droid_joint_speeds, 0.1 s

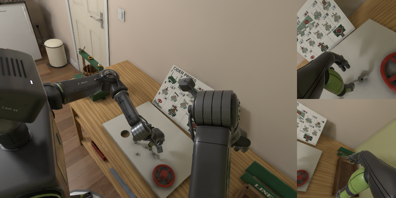R joints 126 46 -83 92 -90 97 -134, 488 -222 463, 0 0 -100, 100 0 0, 96, tips 15 -12 123, 21 106 124, 4 106 125, -13 107 122, -28 104 102. L joints 86 20 -101 102 46 -87 104, 502 39 78, 0 2 -100, -96 -27 0, 39, tips 15 -20 125, 24 -74 125, 6 -74 125, -10 -40 66, -22 -39 59. Torso joints 403. Base. Camera 172 -366 856, 39 63 -67, 90 -42 12

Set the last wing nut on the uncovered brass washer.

[0.00, 0.00, 0.00, 0.00, 0.00, 0.00, 0.00, 0.00, 0.000, 0.000, 0.000, 0.000, 0.000, 0.000, 0.000, 0.000, 0.000, 0.000, 0.000, 0.000, 0.000, 0.000, 0.000, 0.00, 0.00, 0.00, 0.00, 0.00, 0.00, 0.00, 0.59, 0.000, 0.000, 0.000, 0.000, 0.000, 0.000, 0.000, 0.000, 0.000, 0.000, 0.000, 0.000, 0.000, 0.000, 0.000, 0.000, 0.000, 0.000, 0.00]
